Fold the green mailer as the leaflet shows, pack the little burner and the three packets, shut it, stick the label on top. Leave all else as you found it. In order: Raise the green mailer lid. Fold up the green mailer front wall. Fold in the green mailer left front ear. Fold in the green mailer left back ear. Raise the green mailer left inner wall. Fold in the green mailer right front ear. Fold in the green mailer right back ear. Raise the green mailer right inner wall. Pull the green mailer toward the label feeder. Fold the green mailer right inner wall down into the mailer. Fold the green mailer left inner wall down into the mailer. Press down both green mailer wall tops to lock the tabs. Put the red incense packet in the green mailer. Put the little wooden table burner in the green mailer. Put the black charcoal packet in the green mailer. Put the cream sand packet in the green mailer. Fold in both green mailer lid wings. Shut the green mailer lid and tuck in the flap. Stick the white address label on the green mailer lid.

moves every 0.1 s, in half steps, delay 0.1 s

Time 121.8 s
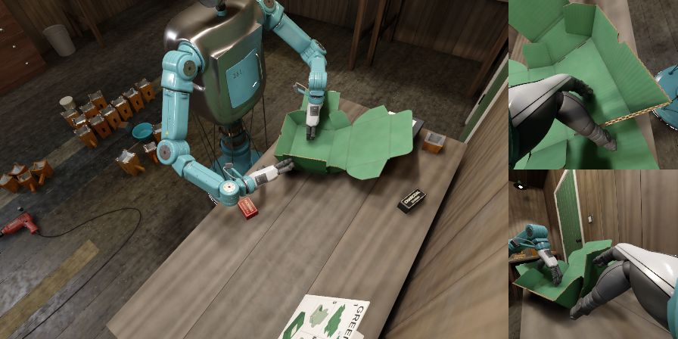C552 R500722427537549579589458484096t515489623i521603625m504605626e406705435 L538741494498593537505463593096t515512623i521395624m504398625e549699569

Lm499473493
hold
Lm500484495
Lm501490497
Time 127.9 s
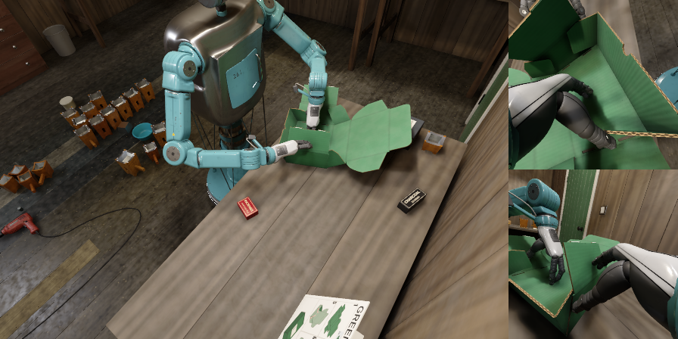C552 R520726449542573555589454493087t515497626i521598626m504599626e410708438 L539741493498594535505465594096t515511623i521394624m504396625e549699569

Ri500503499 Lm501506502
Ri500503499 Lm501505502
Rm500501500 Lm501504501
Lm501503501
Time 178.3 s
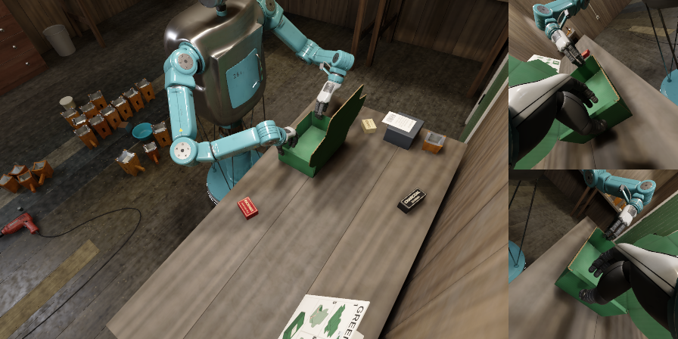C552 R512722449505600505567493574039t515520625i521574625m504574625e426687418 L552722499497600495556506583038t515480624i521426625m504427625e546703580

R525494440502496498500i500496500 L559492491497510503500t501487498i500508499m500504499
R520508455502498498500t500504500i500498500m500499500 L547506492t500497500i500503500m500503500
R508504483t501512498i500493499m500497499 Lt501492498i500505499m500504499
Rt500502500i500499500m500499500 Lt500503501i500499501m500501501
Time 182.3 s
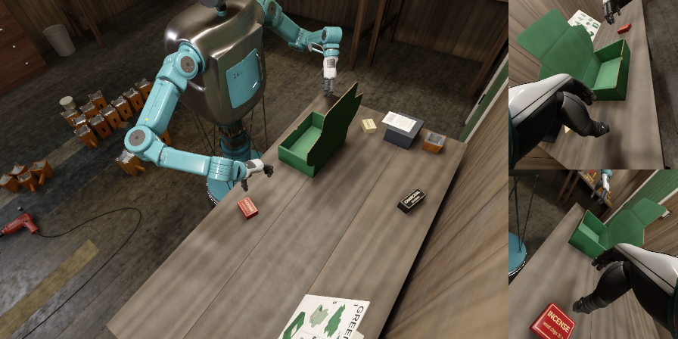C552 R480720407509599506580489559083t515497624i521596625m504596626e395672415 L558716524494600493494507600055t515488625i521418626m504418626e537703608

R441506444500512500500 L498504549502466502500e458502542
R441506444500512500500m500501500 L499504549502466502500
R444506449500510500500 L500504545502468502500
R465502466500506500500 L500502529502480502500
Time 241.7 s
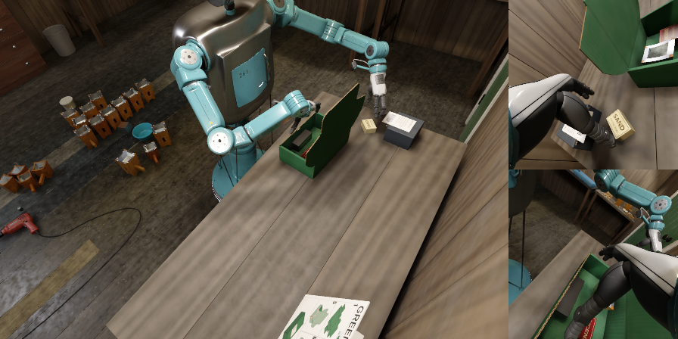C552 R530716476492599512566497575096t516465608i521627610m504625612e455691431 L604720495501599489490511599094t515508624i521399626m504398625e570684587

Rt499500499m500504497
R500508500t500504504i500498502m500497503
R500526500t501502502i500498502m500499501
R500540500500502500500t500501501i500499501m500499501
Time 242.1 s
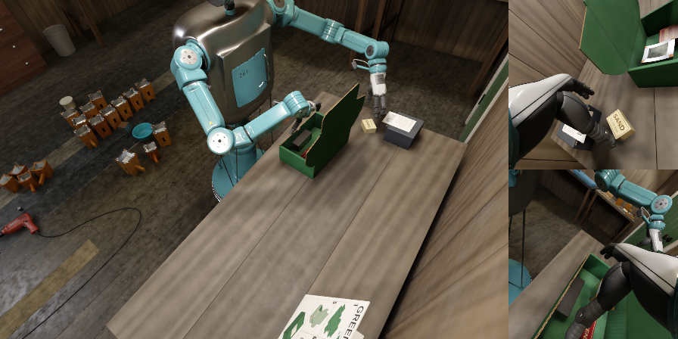C552 R530718476492599512566497575096t515466609i521627609m504628610e455692432 L604720495501599489490511599094t515508624i521399626m504398625e570684587

R500546502t500504503i500495504m500496504
R498550502500502500500t500509507i500490508m500490508
R500556500t500506506i500499500m500499500
R500560500500502500500t500503503i500498501m500499500
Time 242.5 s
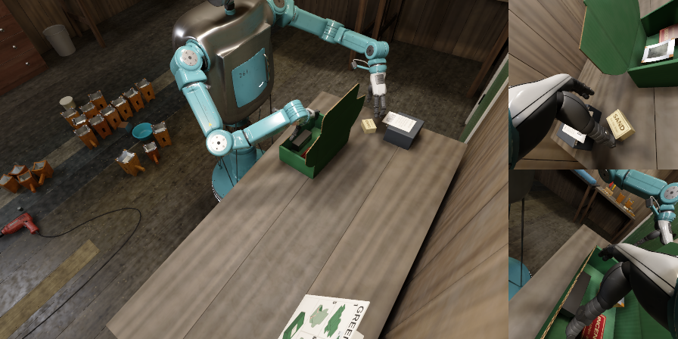C552 R529728476492599512567497574096t515471613i521621614m504622615e452695433 L604720495501599489490511599094t515508624i521399626m504398625e570684587

R498562502t500499499i500497503m500496503
R498552502t500500499i500497503m500496504
R500536502t500502501i500496504m500496504
R500522502i500496502m500497502
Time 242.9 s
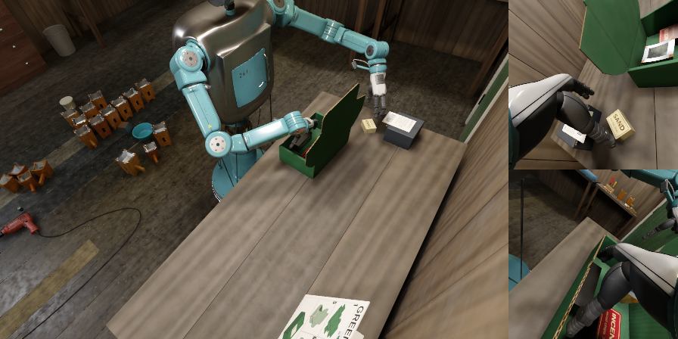C552 R529740476492599512568497574096t515473614i521619616m504620617e450700436 L604720495501599489490511599094t515508624i521399626m504398625e570684587

Rm500497502
Rt500502501
Rt500503502i500498502m500497502
Rt500504502i500497502m500495503
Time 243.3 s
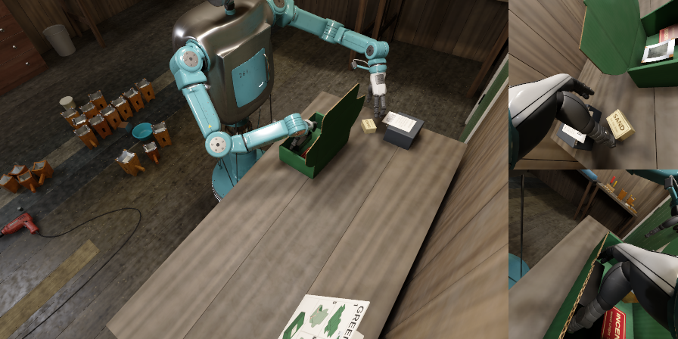C552 R529741477492599512568497574096t515476616i521616618m504616619e450700437 L604720495501599489490511599094t515508624i521399626m504398625e570684587

Rt500504502i500496503m500495503
Rt500504502i500494503m500495503
Rt500503502i500495503m500495503
Rt500503502i500495503m500495503
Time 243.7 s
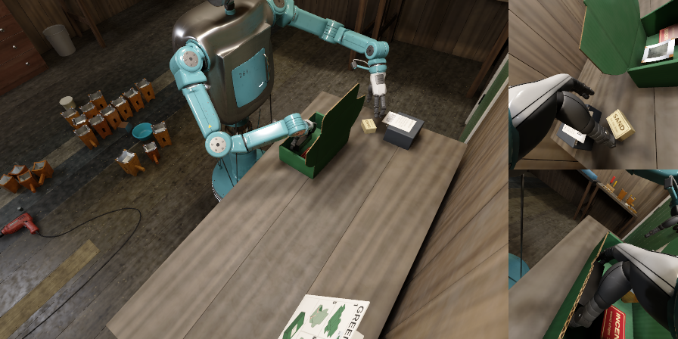C552 R529741477492599512568497574096t515480619i521610622m504610623e450700437 L604720495501599489490511599094t515508624i521399626m504398625e570684587

Ri500496502m500495502
Rt500504502i500494502m500495501
Rt500505503i500495502m500495500
Ri501502499m500495500
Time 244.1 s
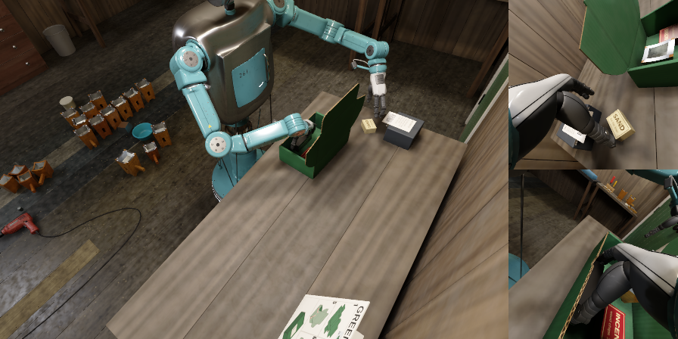C552 R529741477492599512568497574096t515484621i521605624m504604625e450700437 L604720495501599489490511599094t515508624i521399626m504398625e570684587

Rt500505502m500495500
Rt500501500m500499500
Rt500506501i500497501m500499500
Rt500510503i500494502m500497501
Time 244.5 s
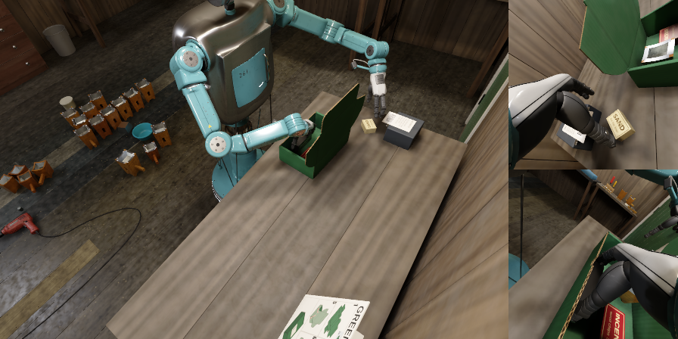C552 R529741477492599512568497574096t515487622i521605624m504602625e450700437 L604720495501599489490511599094t515508624i521399626m504398625e570684587

Rt500507502i500496501
Rt500507502i500496501
R500502498500500500500t500508502
Rt500510503i500495502
Rt500511503m500497500
hold
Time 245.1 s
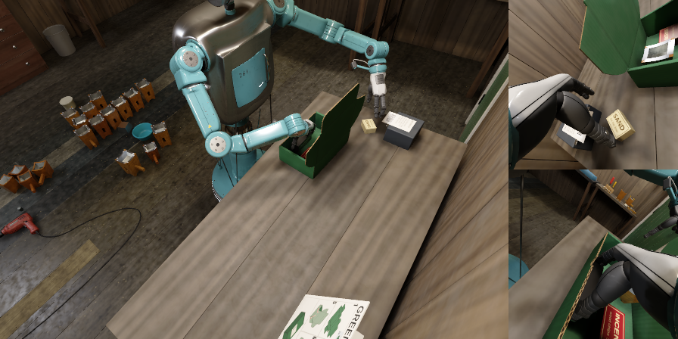C552 R529741476492599512568496574096t515488623i521604625m504601626e450700437 L604720495501599489490511599094t515508624i521399626m504398625e570684587

R503496497t500512503i499494502m500496500
R508490493
R512490490
R515496489
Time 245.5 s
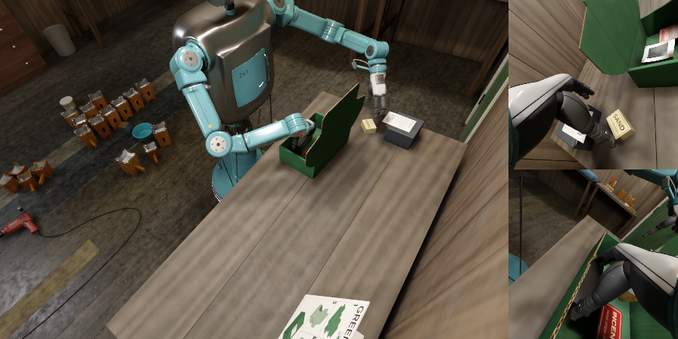C552 R531740475492599512568497574096t515488623i521604625m504601625e451699436 L604720495501599489490511599094t515508624i521399626m504398625e570684587

R513504488
R510510492t500509502i500495501
R505508495t500503501i500498501m500499500
Rt500499500i500501500m500501500
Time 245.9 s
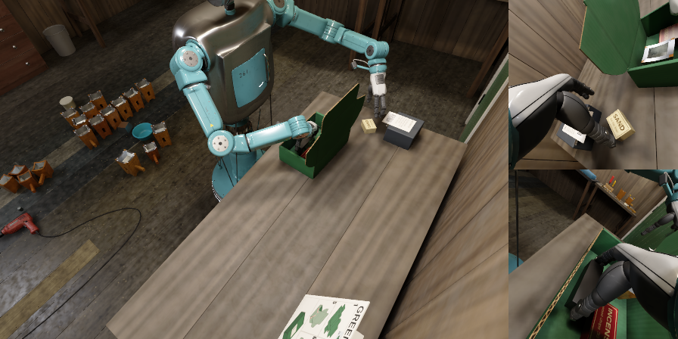C552 R533741474492599512568496574096t515487623i521604625m504600626e452699437 L604720495501599489490511599094t515508624i521399626m504398625e570684587

Rm500502500
Rt499500500i500502499m500503500
Rt500499500i500502499m500503500
Rt500497499i500505497m500506499
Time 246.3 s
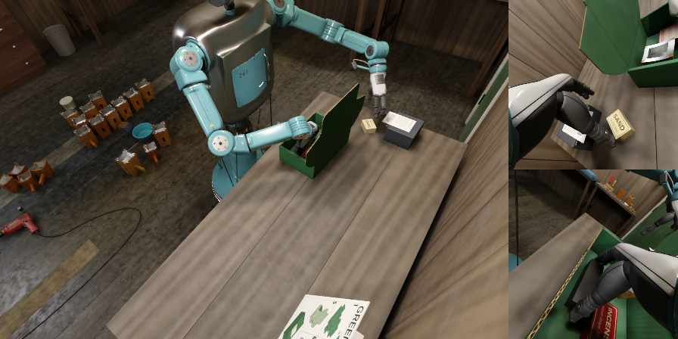C552 R533741473492599512568497574096t515485622i521606624m504604626e452699437 L604720495501599489490511599094t515508624i521399626m504398625e570684587

Rt500492496i500509495m500508497
Rt500492496i500506497m500507497
Rt500497498i500502499
Rt500501500
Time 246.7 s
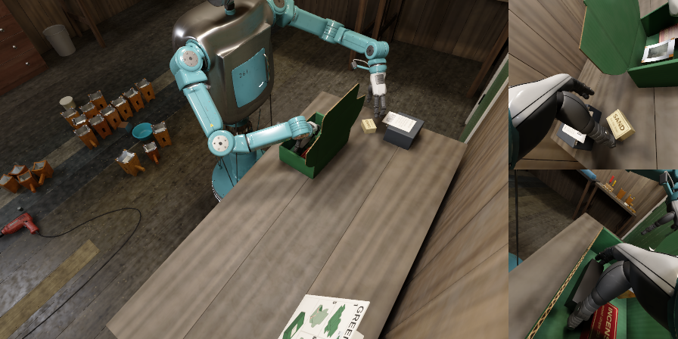C552 R533741473492599512568497574096t515477618i521613620m504612623e452699437 L604720495501599489490511599094t515508624i521399626m504398625e570684587

Rt500503501
hold
Rt500502500
R500496500
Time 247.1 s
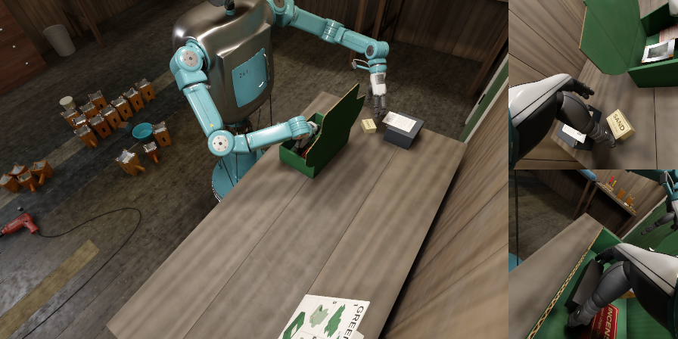C552 R533741473492599512568497574096t515480619i521612621m504612622e452699437 L604720495501599489490511599094t515508624i521399626m504398625e570684587

R500474500
R500446500
R495432497
R487430495
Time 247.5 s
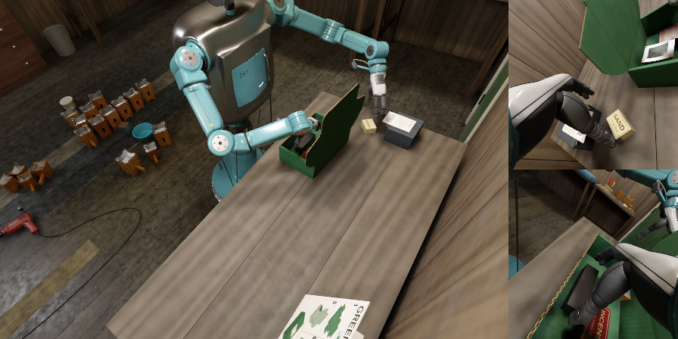C552 R532732473492599512568496574096t515482620i521612621m504612622e453696435 L604720495501599489490511599094t515508624i521399626m504398625e570684587

R479432493
R475434492
R471436492
R471440492
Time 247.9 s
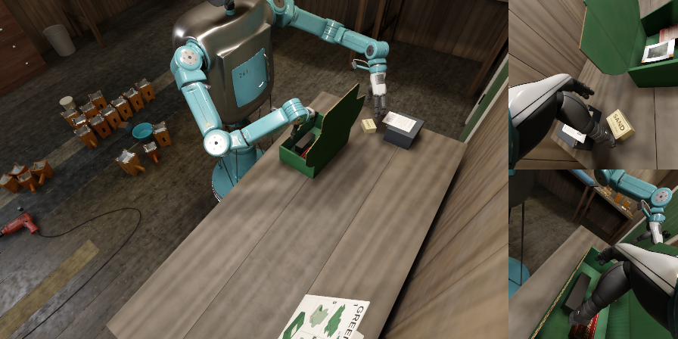C552 R527717472492599512568496574096t515482620i521612621m504612622e451692430 L604720495501599489490511599094t515508624i521399626m504398625e570684587

R481460494
hold
hold
hold
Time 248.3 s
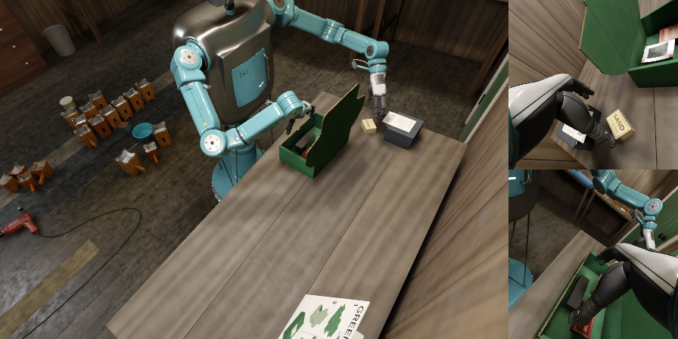C552 R525712471492599512568496574096t515482620i521612621m504612622e450690428 L604720495501599489490511599094t515508624i521399626m504398625e570684587

hold
hold
hold
R500500502
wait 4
Rt500501501i500498501m500499500
Rt500503502i500496502m500497501
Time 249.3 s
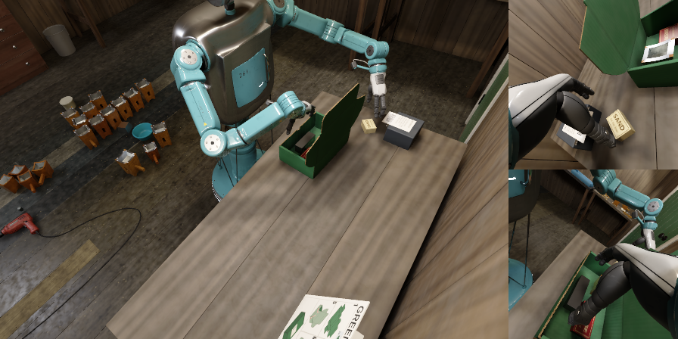C552 R525712471492599512568497574096t515482620i521612621m504612622e450690428 L604720495501599489490511599094t515508624i521399626m504398625e570684587

Rt500506503i500495503m500496502
Ri500496503m500495503
Rt500504502
hold
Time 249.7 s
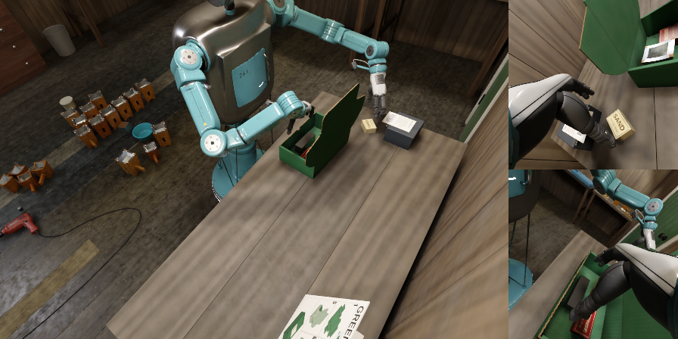C552 R525712471492599512568497574096t515487623i521606624m504607625e450690428 L604720495501599489490511599094t515508624i521399626m504398625e570684587

hold
hold
L500530500
L498560500t500498500m500502500
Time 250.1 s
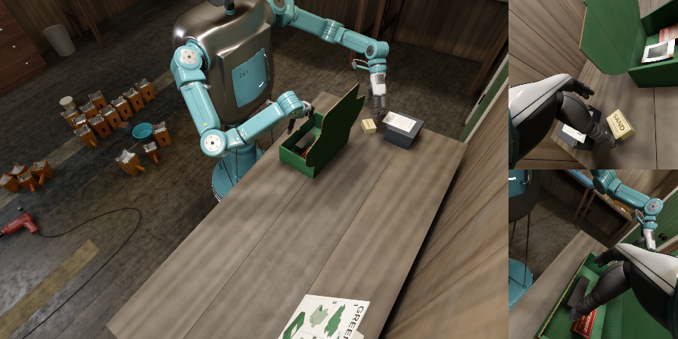C552 R525712471492599512568496574096t515488623i521604625m504606626e450690428 L604722495501599489490511599094t515508624i521399626m504398625e570685587

L496574499m500501500
L498572500t500494501i500501500m500503500
L500570500t500497500m500504500
L500564500t500496500m500505500
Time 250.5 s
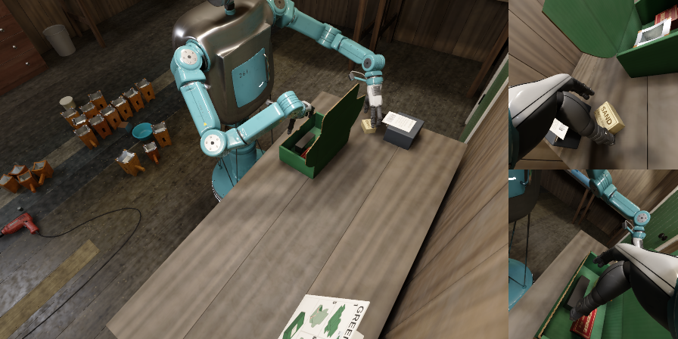C552 R525712471492599512568497574096t515488623i521604625m504606626e450690428 L603737495501599489490511599086t515503625i521403627m504401625e567691585

L500548500
L500530500
L500514500
hold
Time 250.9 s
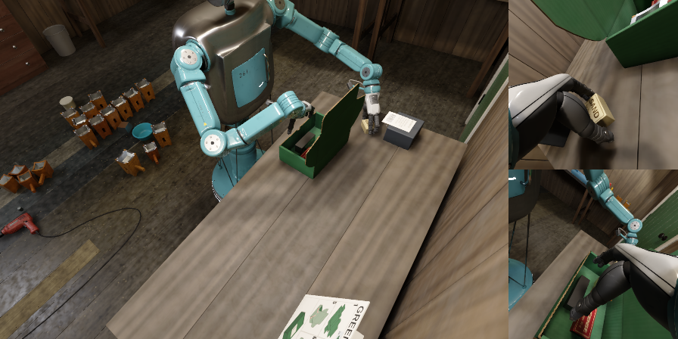C552 R525712471492599512568497574096t515488623i521604625m504606626e450690428 L603745495501599489490511599082t515501625i521405627m504404625e565693584

Lt500497500i500494498m500501500
Lt500499500m500502500
Lt500496500i500496498m500505500
Lt500497500m500505500
L500500500500498500500t500497500m500505500
Lt500497500i501497498m500505500
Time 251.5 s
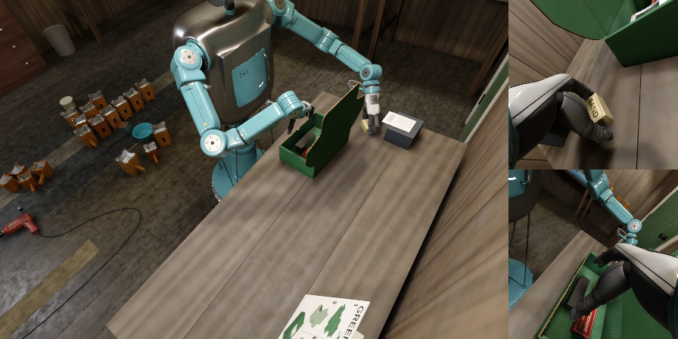C552 R525712471492599512568497574096t515488623i521604625m504606626e450690428 L603745495501599489490511599075t515497625i521404627m504409625e565693584

L500500500t500497500i501496498m500505500
Lt500497500i501492498m500505500
Lt500497500m500505500
Lt500497500i500493498m500505500
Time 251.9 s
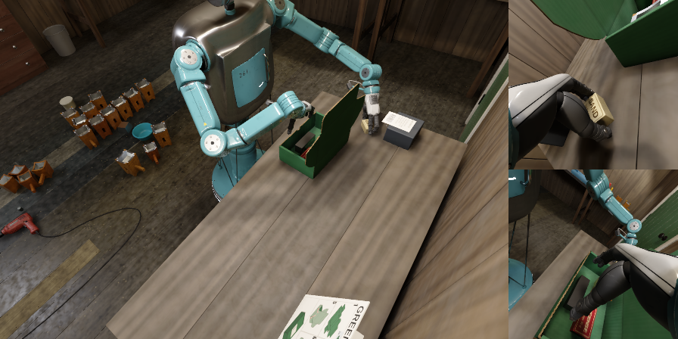C552 R525712471492599512568497574096t515488623i521604625m504606626e450690428 L603745495501599489489511599071t515494625i521401626m504415625e565693584

Lt500497500m500499500
Lt500497500
Lt500497500
Lt500497500
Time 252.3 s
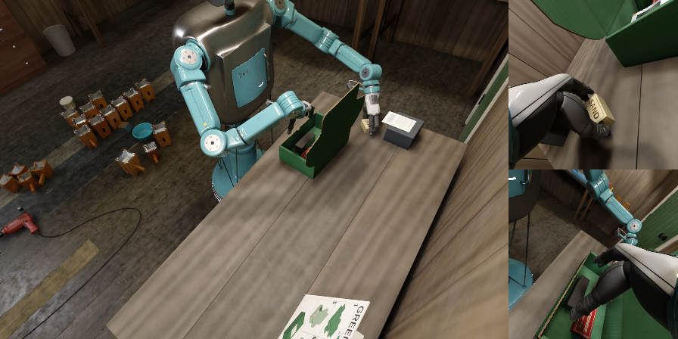C552 R525712471492599512568497574096t515488623i521604625m504606626e450690428 L603745495501599489489511599070t515491625i521397625m504415625e565693584

Lt500497500
Lt500497500
hold
Lt500497500
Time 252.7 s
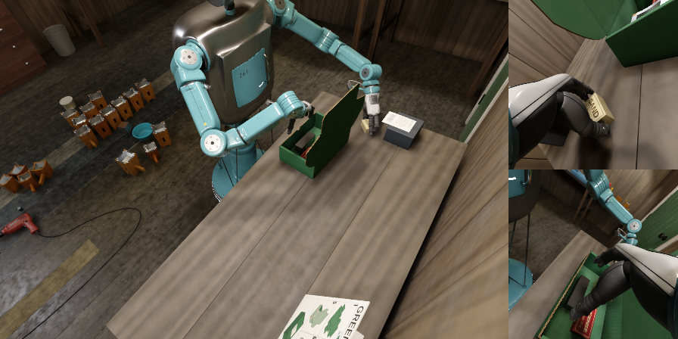C552 R525712471492599512568497574096t515488623i521604625m504606626e450690428 L603745495501599489489511599068t516488625i521397625m504414625e565693584

Lt499500500i500501500m500501500
Lt500496500i500504501m500503500
Lt500491499i500506502m500504500
L500496500t501490499i500504501
L500476500t500490499i500502501m500505500
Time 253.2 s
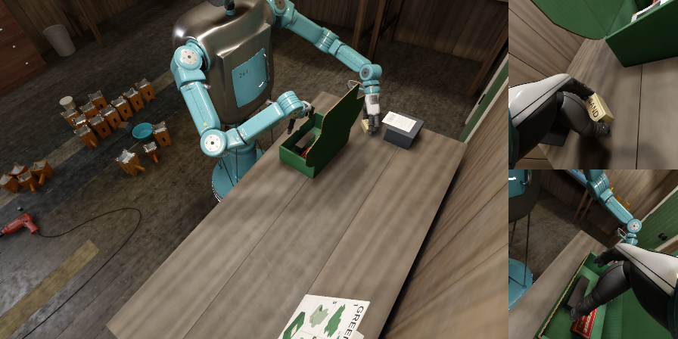C552 R525712471492599512568497574096t515488623i521604625m504606626e450690428 L603745495501599489489511599063t516487625i521403627m504415625e565693584

L502452500i500503500m500507499
L502440500m500508498
L500444500m500509498
L500464500t500491499i500498500m500507499
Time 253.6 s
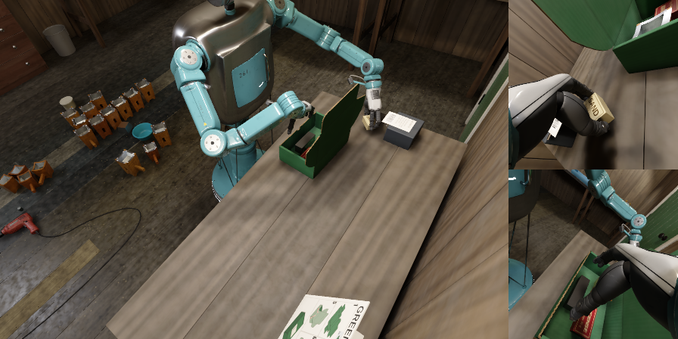C552 R525712471492599512568497574096t515488623i521604625m504606626e450690428 L603735495501599489489511599059t516485625i521408628m504415625e567690586

hold
hold
hold
hold
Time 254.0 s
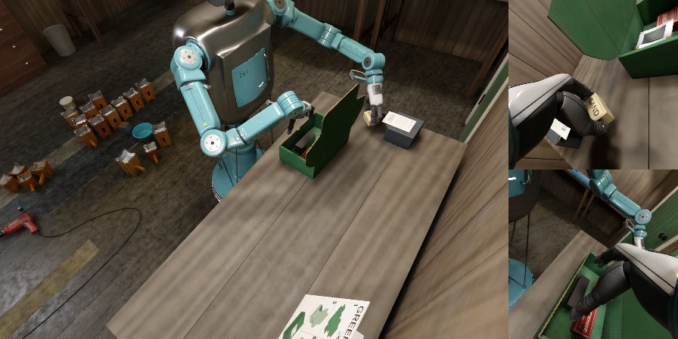C552 R525712471492599512568497574096t515488623i521604625m504606626e450690428 L603732495501599489489511599059t516485625i521407628m503415625e567689586

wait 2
L498500498
hold
Lt499491499i500499500m501507499
hold
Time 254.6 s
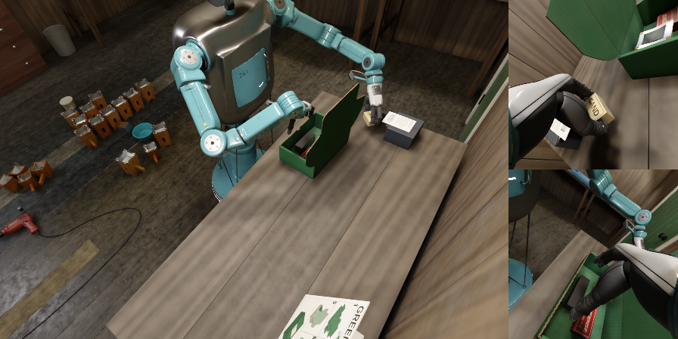C552 R525712471492599512568497574096t515488623i521604625m504606626e450690428 L603732495501599489489511599059t516485625i521407628m504415625e567689586

hold
R482500488500512500500i500499500 L478478534493512505500
R463502473500524500500t500505501i500497501m500498500 L457456566485524511500
R454502469498530498500t500502501i500499501 L446446578481530512500
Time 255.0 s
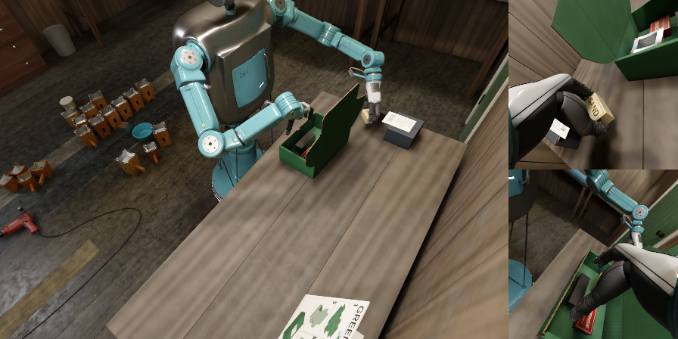C552 R521712468493599513574497568096t515489623i521601626m504606626e444691426 L599728501496599484497515599059t516485625i521406628m504415625e567688594

R454502469498530500500t500506501i500498500m500493500 L440448567483530513500
R456504468500528500500t500507501m500490500 L428458527490530508500
R456504468500528500500t500509501i500494500m500488500 L415468487498530502500e503492505
R454504467500530500500t500505500i500492500m500495500 L409478456503526497500
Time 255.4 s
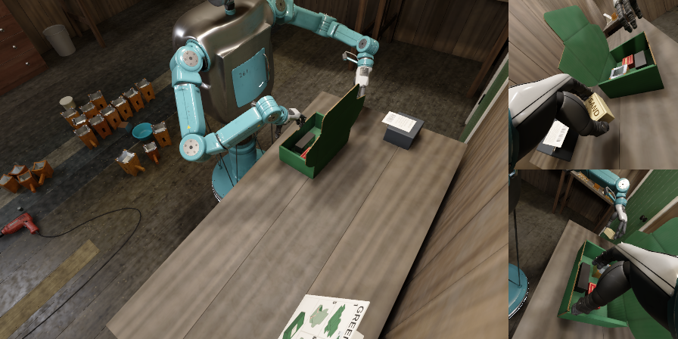C552 R511713462497599513587496550084t515497625i521598626m504596625e429691424 L583719507488597478518523596059t516485625i521406628m504415625e565685604

R454502467500530500500t500505500i500495500m500495500 L413484440506522493500
R454504467498528500500i500497500m500495500 L415488432506522493500
R452504465498528500500t500503500i500497500 L415488430506522491500
R451504461498530500500t500503500m500495500 L415490430506520491500
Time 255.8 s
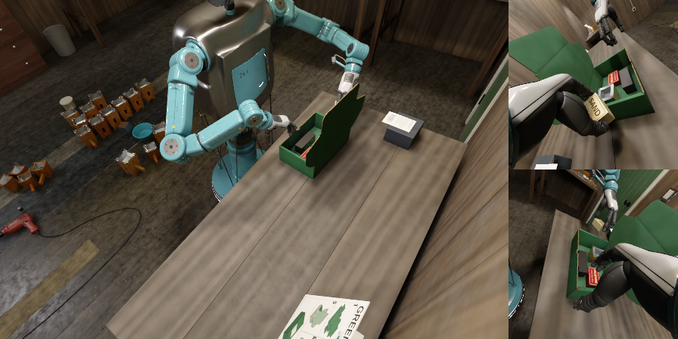C552 R503714455500599513594496533074t515502625i521592626m504590625e417688423 L567717496490598484532519593059t516485625i521406628m504415625e567687595

R450506458498530500500t500503500 L417492431506518493500
R448506456498528500500t500503500i500498500 L422496426503516495500
R447506453500528500500t500503500i500497500 L427500423503512497500
R445508451498530500500t500503500 L429506421503508497500
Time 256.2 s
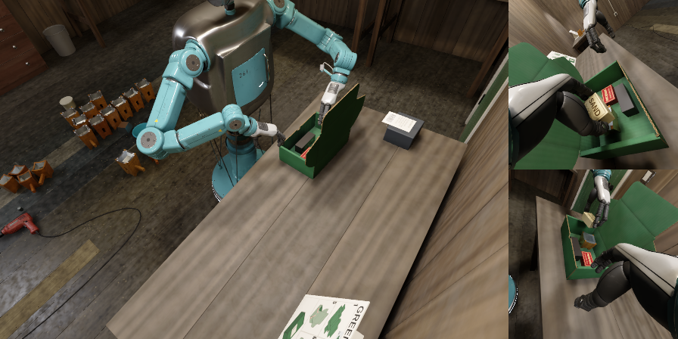C552 R491715445503599511600496508067t515505625i521588626m504587625e395677423 L548716478493599489546512588059t516485625i521406628m504415625e567691571

R446508449498530500500t500499500i500502500m500499500 L430508419500506498500
R446508449498528500500t500504500i500499500m500498500 L430508417500506498500
R449508454498526500500t500501500i500500499m500499500 L437508423500506498500
R467504472498516500500i501500500 L461504453500504498500
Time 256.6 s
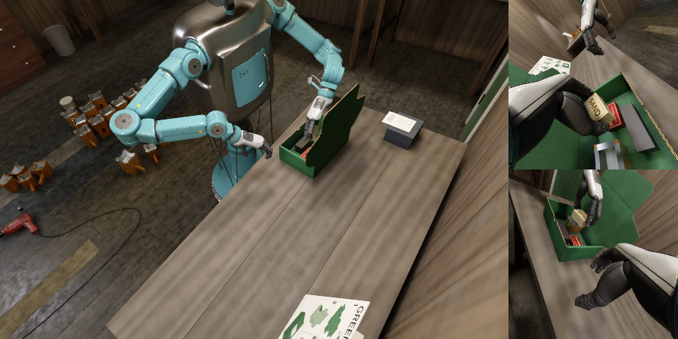C552 R481716435505599509599496490064t516507625i521588626m504586626e384662425 L535718463494599491549511586059t516485625i521406628m504415625e563692557

Rt500506500i500497500m500498500 L487500485
R500500500t499500500i500499500m500501500 L500500500
hold
L500504498
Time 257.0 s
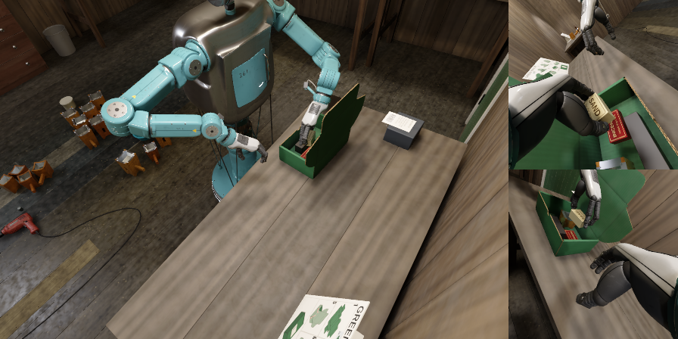C552 R478717433506599508599495485060t515510625i521586626m504585626e381651425 L532718459495599491550510586059t516485625i521406628m504415625e560692550

L506530493
L511558488
Rt500499500 L510574490t498492499i500501500
L505574495
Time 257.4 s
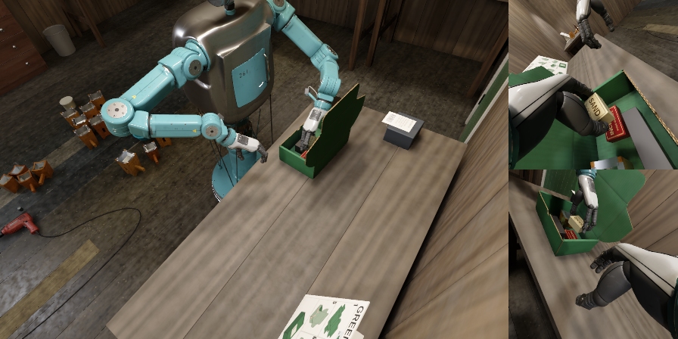C552 R478717433506599508599495485063t515508625i521586625m504586625e381652425 L534728457495599491550510586059t516485624i521406628m504415625e557695550

L502558498
L500538500t499493499m501506499
L500518500t500498500m500502500
L500506500t500501500m500499500
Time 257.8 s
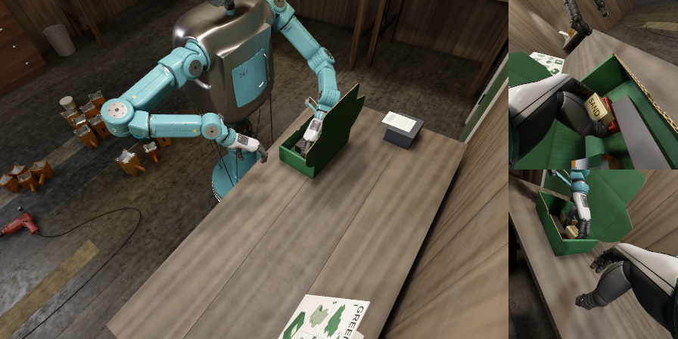C552 R478717433506599508599495485064t515508625i521586625m504586625e381652425 L534737456495599491550510586059t515485624i521407628m504414625e555698551

L500502500t501502500i500498500
Lm500499500
Lt500501500i500499500
Li500502500
Li500504500
Li500504500
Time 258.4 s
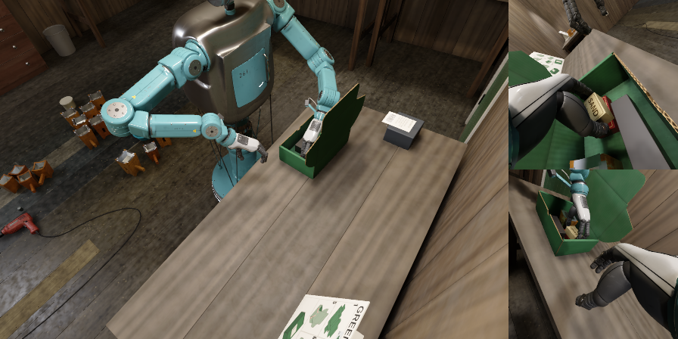C552 R478717433506599508599495485064t515508625i521586625m504586625e381652425 L534738456495599491550510586063t515487624i521406628m504413626e555698551

Li500504500
Li500504499
R504496499500500498500t500501500i500497500m500497500 L500494500i500504499
R521476498502494490500t500503500i500495500m500495500 L500458500i500503499
R540454496502490482500t500506500i500493500m500492500 L502418502t500499500i500503500m500501500
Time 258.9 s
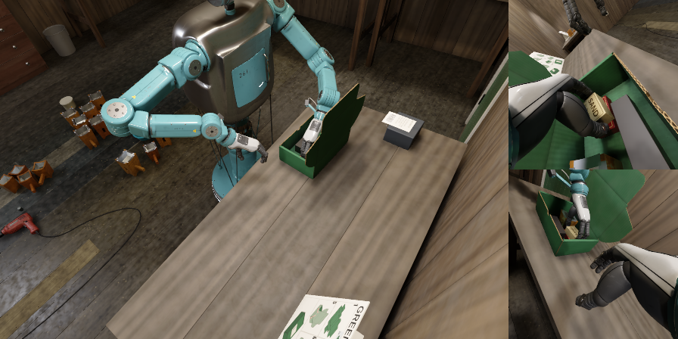C552 R479716433507599509599494486062t515508625i521585625m504585626e382652425 L534736456495599491550510586059t515487624i521413627m504413626e556697551

R550444495501488478500t500510500i500490500m500493500 L506402511494498501500i500503500
R552442495501486476500t500510500i500493500m500493500 L510406527489498502500t500502500
R552442495501486476500t500510500i500491500m500490500 L522420548481494504500t500505500i500499499
R552442495501486478500t500510500i500493500m500493500 L534434567474490505500i500499499
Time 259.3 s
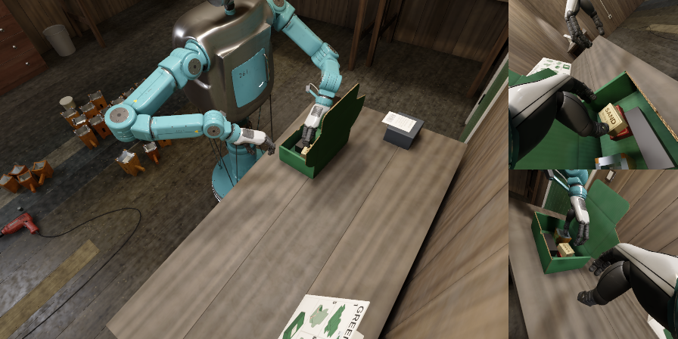C552 R490704432522597511597478495043t515518625i521575625m504576626e384660424 L535716460495599485549516586058t515488624i521416627m504413626e562693557

R552444495501486478500t500509500m500494500 L547446574474484507500
R551442493501486478500t500505500i500495500m500494500 L558450570476478507500
R549442492501488478500t500504500i500495500m500494500 L564452563480474508500i500499500
R549442492501488478500t500505498m500498499 L566452562482472506500e510482596
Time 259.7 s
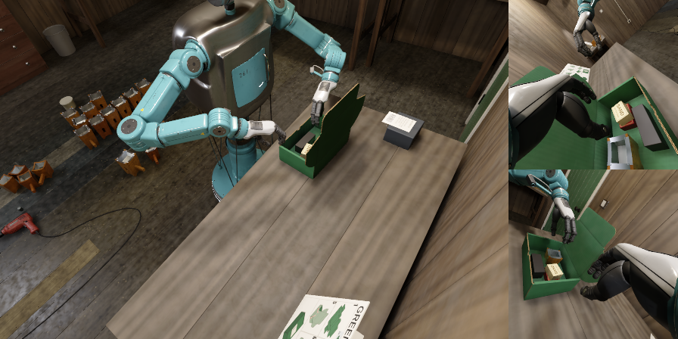C552 R500693431535593515593464503027t515527625i521569625m504568626e390669423 L544706473494595468538532587062t515491624i521415626m504413626e565694574

R549442492501488478500t500502500m500498500 L567454560482470506500
R549442490501488478500t500501500 L567454560482470508500
R549442492501488478500 L567454560482472508500
R551444493501488478500 L568456556484472507500
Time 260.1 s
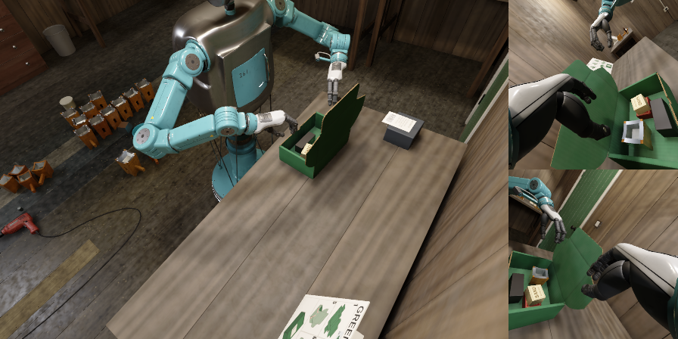C552 R512678429550585520584448512020t515529625i521565625m504564626e404678420 L561694487498588453515547587063t515492624i521414626m504413626e565688599

R554446496503488478500 L571460542486470507500
R556448498503488478500 L578466525488468508500
R559450501501486478500 L585474502490466506500
R561454503501486478500 L590484481494466507500
